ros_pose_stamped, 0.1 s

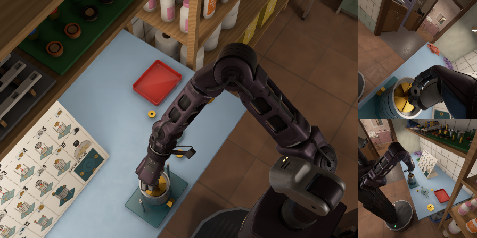R 393 65 167, 0 0 -100, -6 100 0, 19, tips 13 23 104, 20 54 106, 5 54 105, -9 35 47, -18 35 43. Base. Camera 160 277 1305, 24 -33 -91, -81 -59 1
pose: {position: {x: 0.3935, y: 0.0647, z: 0.1672}, orientation: {x: 0.029, y: -1.000, z: 0.001, w: 0.001}}
gripper: {position: 0.0186}
thumb: {thumb_x: 0.0133, thumb_y: 0.0228, thumb_z: 0.1043}
index: {index_x: 0.0205, index_y: 0.0538, index_z: 0.1057}
middle: {middle_x: 0.0051, middle_y: 0.0542, middle_z: 0.1054}
ring: {ring_x: -0.0087, ring_y: 0.0351, ring_z: 0.0475}
little: {little_x: -0.0184, little_y: 0.0349, little_z: 0.0427}
base: {forward: 0.0000, left: 0.0000, turn_left: 0.000}

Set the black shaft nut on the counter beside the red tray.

pose: {position: {x: 0.3935, y: 0.0650, z: 0.1707}, orientation: {x: 0.034, y: -0.999, z: -0.002, w: 0.001}}
gripper: {position: 0.0038}
thumb: {thumb_x: 0.0147, thumb_y: 0.0356, thumb_z: 0.1011}
index: {index_x: 0.0192, index_y: 0.0470, index_z: 0.1038}
middle: {middle_x: 0.0049, middle_y: 0.0480, middle_z: 0.1028}
ring: {ring_x: -0.0089, ring_y: 0.0353, ring_z: 0.0473}
little: {little_x: -0.0181, little_y: 0.0350, little_z: 0.0428}
